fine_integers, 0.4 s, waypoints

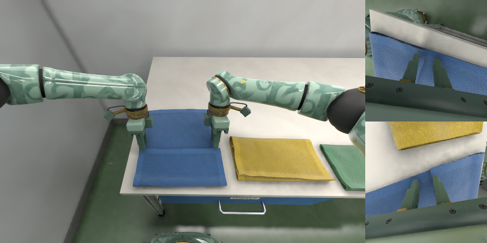R 451 -118 830, -34 -1 -94, -94 -4 34, 28. L 441 144 829, -34 -1 -94, 94 3 -34, 28. Base. Head 0 52. Camera 160 0 1320, 62 0 -79, 0 -100 0
45072,-11817,83025,20736,-19893,-3522,2760,44093,14420,82936,-20063,-20657,3551,2818,0,0,0,-7,9076

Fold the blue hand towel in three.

48554,-11581,83331,21448,-20594,-2295,2760,47635,14535,83296,-20801,-21407,2329,2817,-14,-6,5,-27,9076
